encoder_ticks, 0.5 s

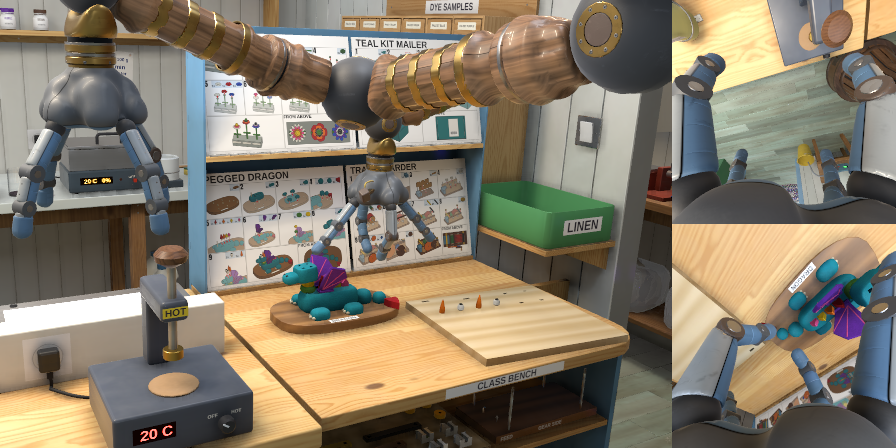R joints 51 88 -112 101 83 -68 82, 670 -291 1027, 0 1 -100, 86 -52 0, 39, tips 0 -29 179, 141 0 162, 0 29 178, -145 0 159. L joints -24 75 70 98 -77 -111 20, 676 449 1257, 0 0 -100, 0 -100 0, 195, tips 0 110 179, 110 0 179, 0 -110 179, -110 0 179. Torso joints 524. Base. Camera -66 1056 1490, 51 -82 -26, -84 -54 4
2630,3049,768,3193,2997,1280,2984,39,0,-29,179,141,0,162,0,29,178,-145,0,159,1777,2906,2847,3167,1167,784,2281,195,0,110,179,110,0,179,0,-110,179,-110,0,179,524,0,0,2048

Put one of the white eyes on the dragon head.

2760,3069,707,3309,2945,1307,2994,27,0,-24,179,146,0,158,0,24,179,-146,0,157,1779,2912,2842,3164,1162,780,2280,195,0,110,179,110,0,179,0,-110,179,-110,0,179,516,0,0,2048
